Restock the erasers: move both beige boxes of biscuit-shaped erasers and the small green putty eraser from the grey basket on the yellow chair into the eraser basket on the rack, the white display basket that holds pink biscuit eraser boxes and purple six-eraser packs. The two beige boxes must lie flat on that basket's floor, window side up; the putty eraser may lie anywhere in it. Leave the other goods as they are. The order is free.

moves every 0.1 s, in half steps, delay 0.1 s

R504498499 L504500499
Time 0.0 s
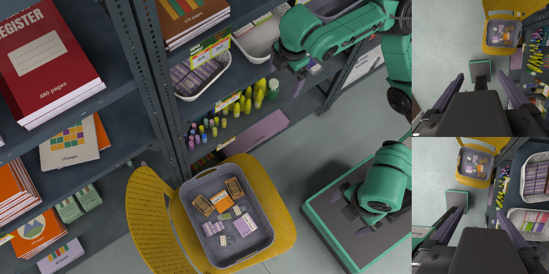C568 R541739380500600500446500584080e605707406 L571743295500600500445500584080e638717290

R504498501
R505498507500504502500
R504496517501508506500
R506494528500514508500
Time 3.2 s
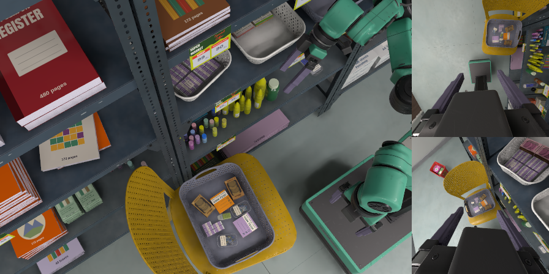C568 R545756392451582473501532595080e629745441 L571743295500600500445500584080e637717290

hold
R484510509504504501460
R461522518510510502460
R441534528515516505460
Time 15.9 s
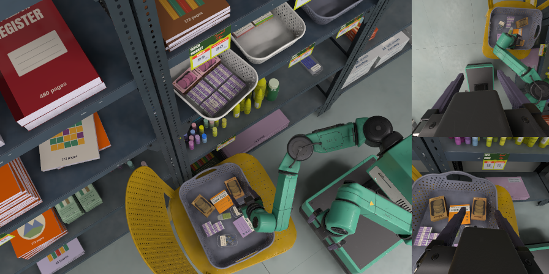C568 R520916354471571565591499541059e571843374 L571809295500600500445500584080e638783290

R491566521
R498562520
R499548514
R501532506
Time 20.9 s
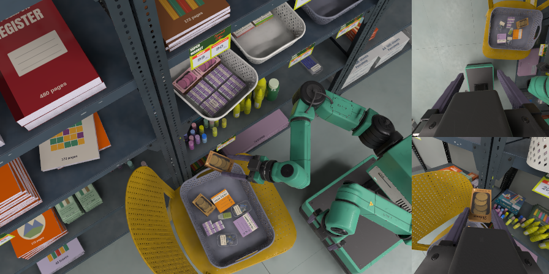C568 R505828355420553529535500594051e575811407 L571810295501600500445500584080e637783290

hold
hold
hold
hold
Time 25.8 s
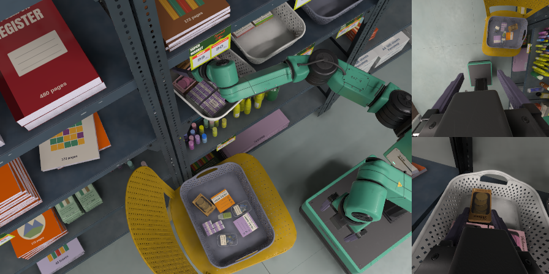C568 R468799435439560552566500575051e578775413 L571767295500600500445500584080e638740290

R501516504
R503512503
R504506501500500500510
R504500499500500500509
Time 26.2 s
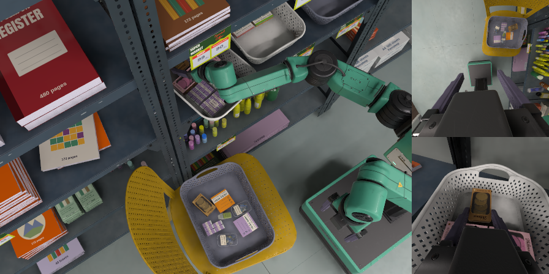C568 R467804436440560552566500575051e577776413 L571767295500600500445500584080e638740289

R504498499
hold
hold
hold
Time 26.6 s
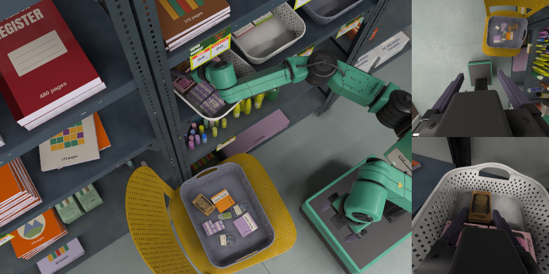C568 R467804436440560552566500575060e577776413 L571767295501600500445500584080e638740289

hold
hold
R505496497
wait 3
R508476492
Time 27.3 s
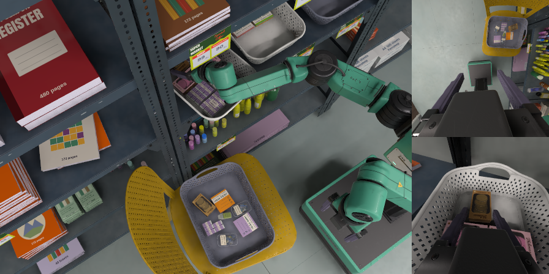C568 R467804436440560552566500575060e577776413 L571767295500600500445500584080e638740289

R511456480502502502500
R515438458
R521430439502500500500
R529434422505500497500
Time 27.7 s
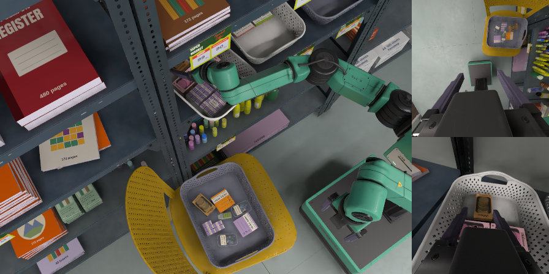C568 R469795430440559553566501575060e578774413 L571767295501600500445500584080e638740289

R534446411503500495504
R535460403501498494500e491476477
R536472399501498494504e491476476
R537480397501498494500
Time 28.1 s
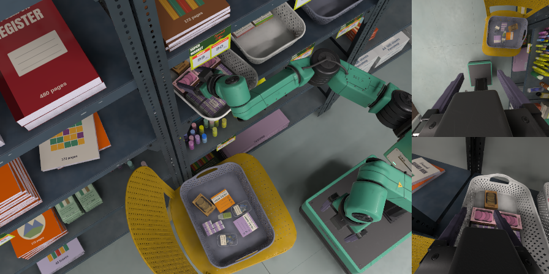C568 R476785411441560554565497576067e577770410 L571767295501600500445500584080e638740289

R535486395501498494500
R530496392501498494500
R523504393501496494500
R517514393499496496500e484486443
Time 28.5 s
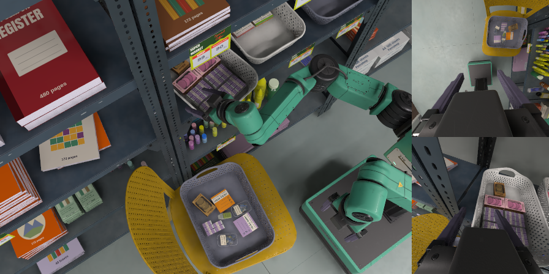C568 R483783389442561553564494577067e574767403 L571767295500600500445500584080e638740289

R514524397497496495500
R511542404
R507560413495498497500
R504574423492496498500 L504500501
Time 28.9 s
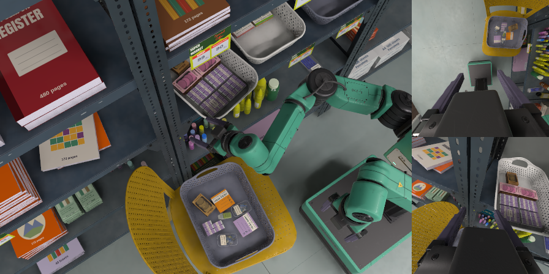C568 R485790368442564552562493578067e571766391 L571767295500600500445500584080e638740290

R505582431492496498500
R505588438493498496500
R505590440493498496500e494528460
R506590442492498498500e496528462
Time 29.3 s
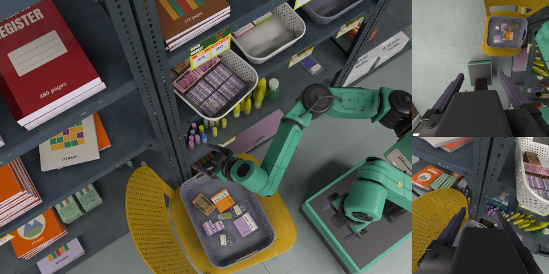C568 R486809354443568547561496579067e569772383 L571767295500600500445500584080e637741290

R507588448492498500500e496532462
R505578456492496500500
R505562466494496499500
R506534481
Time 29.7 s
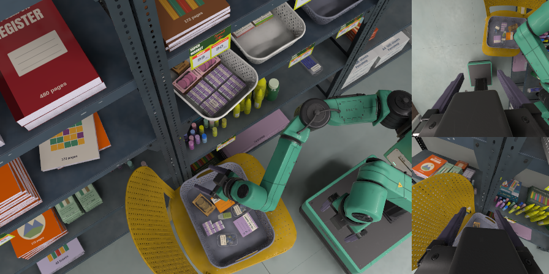C568 R486827343443570543559499580067e568778376 L571767295500600500445500584080e638740290

R504510493
hold
hold
R504496501
hold
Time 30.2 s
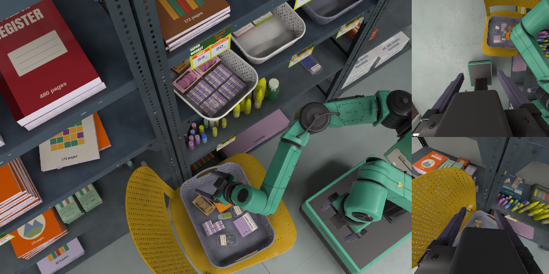C568 R486830341443571542559500581067e568780374 L571767295500600500445500584080e638740290

R504498499 L504502499
R502504498e501506494 L504506499e498508500
R502512498e501516494 L506514499e498518502
R502520500e501524496 L506522499e499526504
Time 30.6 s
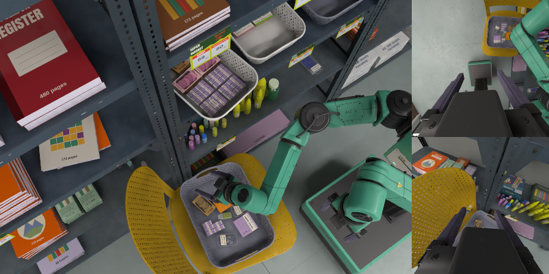C568 R487831341443571542559500581067e568781374 L571767295500600500445500584080e638741289

R504526501e500532498 L504530499e499534504
R504534501e500538498 L504536499e498540502
R504542501e501544496 L506544499e499542494
R502548498e501548494 L506550499e503542486
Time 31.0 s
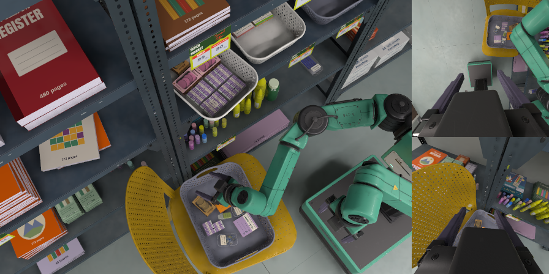C568 R487837341443571542559500581067e568787374 L571774295500600500445500584080e638747290

R502548498e501548494 L504550499e503542488
R502540498e501544496 L504542499e498542498
R504536501e501540496 L504538499e498542502
R503536503e501540496 L504538499e498542502
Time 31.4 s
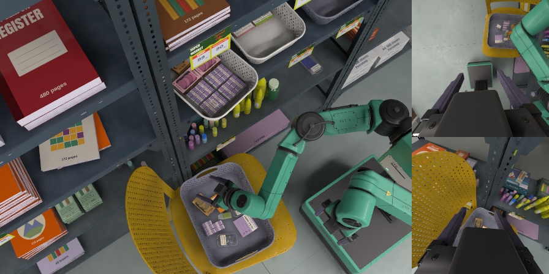C568 R486847341443571542559500581067e568797373 L571784295500600500445500584080e638755287

R502536500e501540496 L504538499e498542502
R502538500e501542496 L504538499e498542500
R504536499e501540496 L504538499e498542500
R504534501e501540496 L504538499e498542502
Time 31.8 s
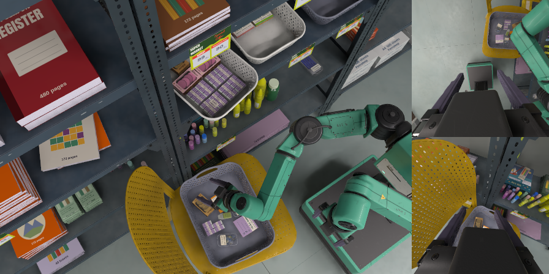C568 R486856341443571542559500581067e568805373 L571792295500600500445500584080e638764287

R502534500e501540496 L506538501e497542503
R502540500e501542496 L506540501e500542502
R502540498e501544496 L504540499e498544502
R504538499e501542496 L504540499e498544502
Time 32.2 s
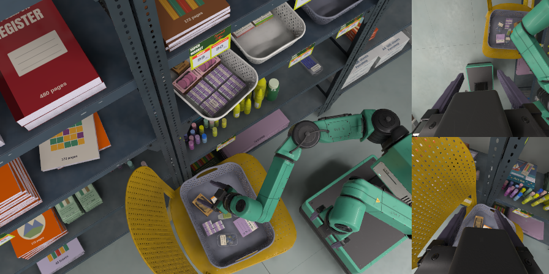C568 R486864341443571542559500581067e568813373 L571801295500600500445500584080e639772287

R504536501e501542496 L504538499e497544503
R502536500e500542498 L504538499e497544503
R502540500e501544496 L504542501e498544500
R502540500e501542496 L504542501e498544500
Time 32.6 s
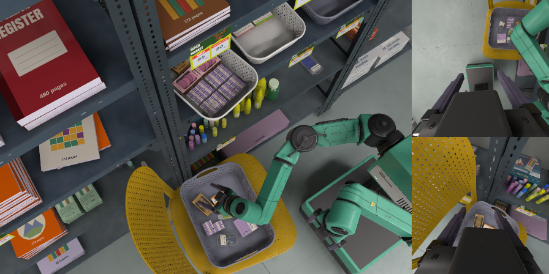C568 R487873341443571542559500581067e568822374 L571810295500600500445500584080e639781287

R502536500e501542496 L502540498e497544503
R502534498e501540496 L504538499e497544505
R504538501e501542496 L504540499e498544502
R504538501e500542498 L504538499e498544502
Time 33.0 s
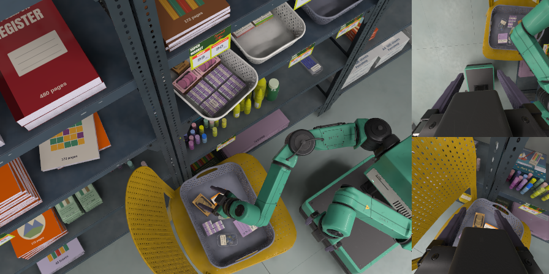C568 R486882341443571542559500581067e568831373 L571819295501600500445500584080e638790287

R502538500e501544496 L504540499e498544502
R502538498e501544496 L504542501e498544502
R502540498e501544496 L502540500e498544502
R502538500e501540496 L502538498e498542502
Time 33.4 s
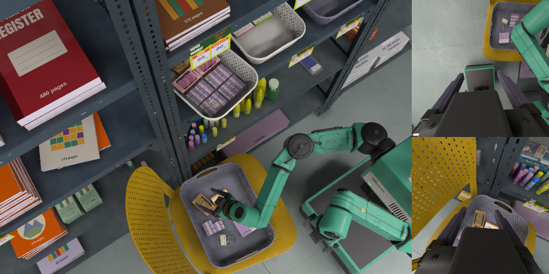C568 R487891341443571542559500581067e568840373 L571828295500600500445500584080e639799287

R502536500e501540496 L504538499e498542502
R502536500e500542498 L504538499e500542502
R502536500e500542498 L504538499e498542502
R502538500e500540498 L504538501e498542502
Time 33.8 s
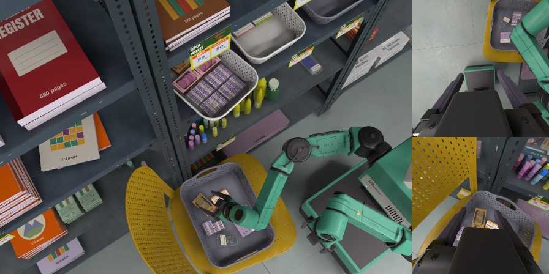C568 R487899341443571542559500581067e568849373 L571836295500600500445500584080e638807287

R502538500e501540496 L504540501e498542502
R502536498e501542496 L502538498e497544503
R502532498e500540498 L502534498e496544507
R504526501e500536498 L504528501e494544517
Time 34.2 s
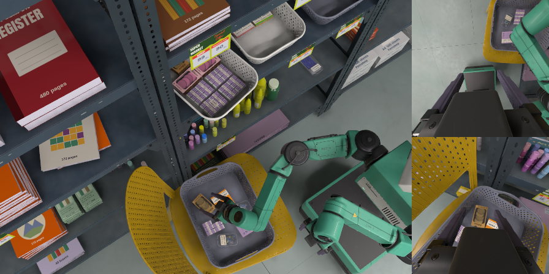C568 R487908341443571542559500581067e568857373 L571844295500600500445500584080e638816287

R504518501e500526498 L504520501e494536517
R502508500e500516498 L504512499e496522507
hold
R502500500
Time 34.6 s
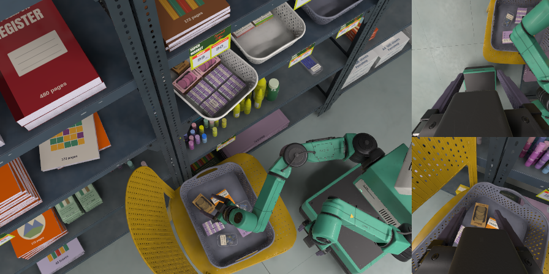C568 R487912341443571542559500581067e568863374 L571849295500600500445500584080e638823290

hold
hold
hold
R497526505500496500505
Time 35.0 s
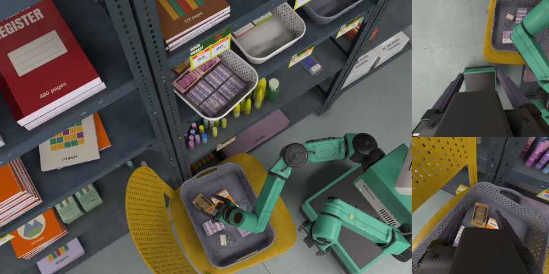C568 R487913341443571542559500581067e568863374 L571849295500600500445500584080e638823290

R489554512500494500500
R484572519500492502500
R484576517500490502500
R487570514500490500500
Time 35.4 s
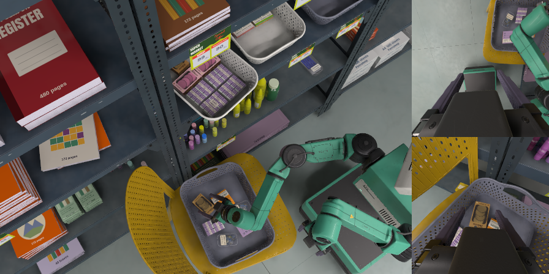C568 R484922344442571540556500583072e568867375 L571849295500600500445500584080e638823290

R492556510500494500500
R497538505
R500524500e504506493
R502512498
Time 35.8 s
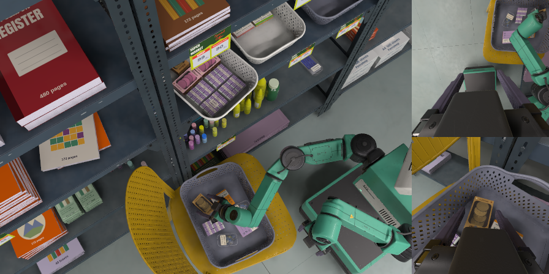C568 R482935346440571537552500585072e569873375 L571849295500600500445500584080e638823290

R502504498
hold
hold
R502498500500498500472
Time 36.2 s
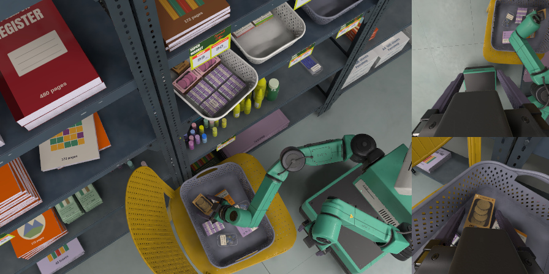C568 R482937346440571537552500585072e569873374 L571849295500600500445500584080e637824291

hold
R502498500
R502498500
hold
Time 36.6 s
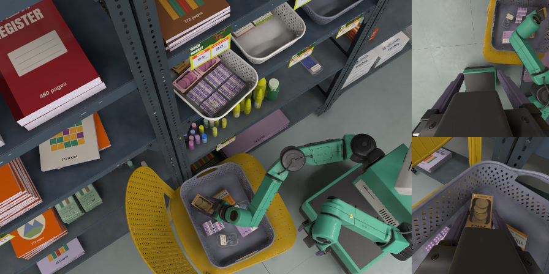C568 R482937346439571536551500586053e569873374 L571849295500600500445500584080e637824291

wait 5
R500500502
hold
hold
hold
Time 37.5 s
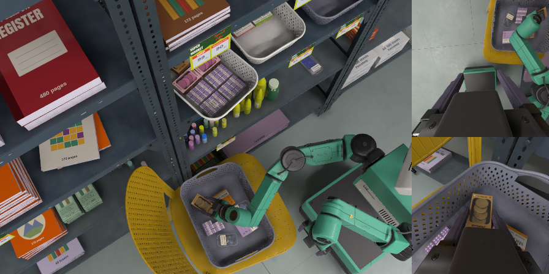C568 R481937346439571536551500586052e569873374 L571849295500600500445500584080e637824291

R502486500
R502470500
R506450499505500503500
R511436498513500507500
R516420501520500511500
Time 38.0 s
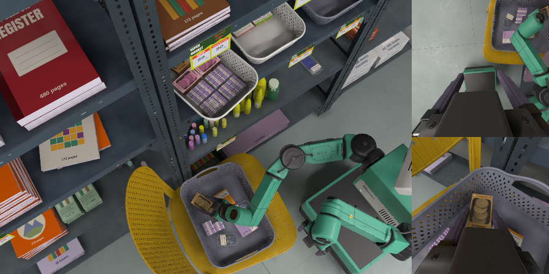C568 R482932346439570537551499586052e568871376 L571849295501600500445500584080e637824291

R522406503528498512500
R527398506529494517500e499462516
R530396511527488518500e501458535
R533400517521484517500e505462554
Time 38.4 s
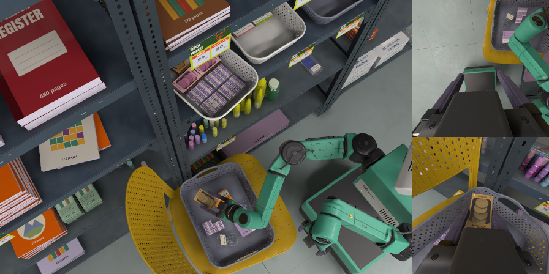C568 R486914346432556546549489586052e568864379 L571849295501600500445500584080e637823290

R534404524514482513500e510468568
R539408529507480508500e517474580
R543412530499480504500e525476583
R549416531490484498500
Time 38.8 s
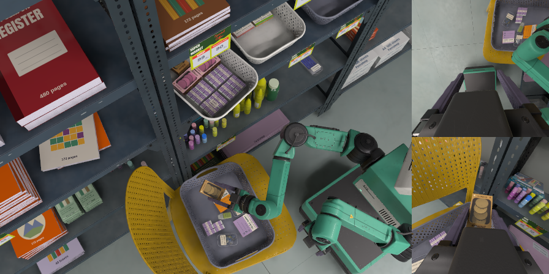C568 R493894351420545541538485591052e570857394 L571849295501600500445500584080e637823290

R552420534485490495490
R555422539482498490500
R555428541480504488500
R544440540482510488500
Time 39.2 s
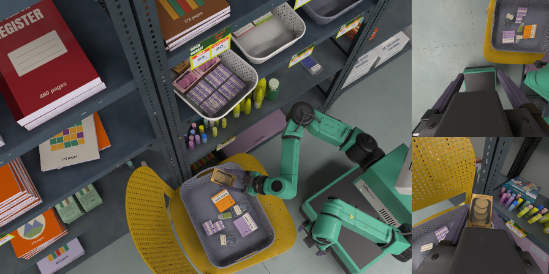C568 R504877358419551529529493595052e577854411 L571849295501600500445500584080e638823290

R533454536488512491500
R518474522493510494500
hold
hold
